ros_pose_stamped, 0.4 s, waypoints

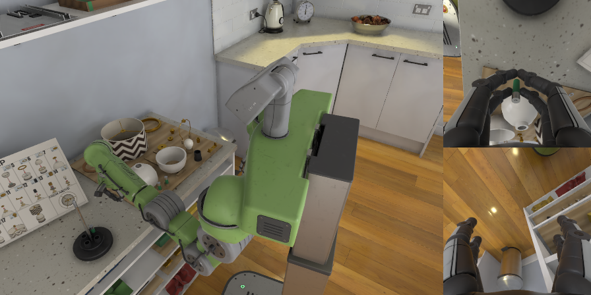R 233 -544 668, 0 0 -100, 71 71 0, 126, tips 18 -74 147, 18 74 147, -18 74 147, -18 -74 147. L 618 14 866, 8 -17 -98, 99 8 7, 0, tips 18 6 146, 18 -6 146, -18 -14 147, -18 12 147. Base. Camera -97 622 1734, 32 -73 -61, -92 -39 -3
right_pose: {position: {x: 0.2326, y: -0.5436, z: 0.6681}, orientation: {x: -0.382, y: -0.924, z: -0.002, w: 0.002}}
right_gripper: {position: 0.1261}
right_thumb: {thumb_x: 0.0184, thumb_y: -0.0738, thumb_z: 0.1467}
right_index: {index_x: 0.0184, index_y: 0.0737, index_z: 0.1467}
right_middle: {middle_x: -0.0184, middle_y: 0.0737, middle_z: 0.1467}
right_ring: {ring_x: -0.0184, ring_y: -0.0737, ring_z: 0.1467}
left_pose: {position: {x: 0.6182, y: 0.0144, z: 0.8662}, orientation: {x: 0.676, y: 0.731, z: -0.034, w: 0.087}}
left_gripper: {position: 0.0000}
left_thumb: {thumb_x: 0.0184, thumb_y: 0.0064, thumb_z: 0.1460}
left_index: {index_x: 0.0184, index_y: -0.0063, index_z: 0.1458}
left_middle: {middle_x: -0.0184, middle_y: -0.0143, middle_z: 0.1468}
left_ring: {ring_x: -0.0184, ring_y: 0.0117, ring_z: 0.1473}
base: {forward: 0.0000, left: 0.0000, turn_left: 0.000}

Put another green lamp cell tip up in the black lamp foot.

right_pose: {position: {x: 0.2327, y: -0.5434, z: 0.6682}, orientation: {x: -0.382, y: -0.924, z: -0.002, w: 0.002}}
right_index: {index_x: 0.0184, index_y: 0.0736, index_z: 0.1467}
right_middle: {middle_x: -0.0184, middle_y: 0.0736, middle_z: 0.1467}
right_ring: {ring_x: -0.0184, ring_y: -0.0736, ring_z: 0.1467}
left_pose: {position: {x: 0.6783, y: 0.0915, z: 0.8865}, orientation: {x: 0.892, y: 0.437, z: -0.046, w: 0.106}}
left_thumb: {thumb_x: 0.0184, thumb_y: 0.0036, thumb_z: 0.1449}
left_index: {index_x: 0.0184, index_y: -0.0026, index_z: 0.1441}
left_middle: {middle_x: -0.0184, middle_y: -0.0080, middle_z: 0.1446}
left_ring: {ring_x: -0.0184, ring_y: 0.0045, ring_z: 0.1442}
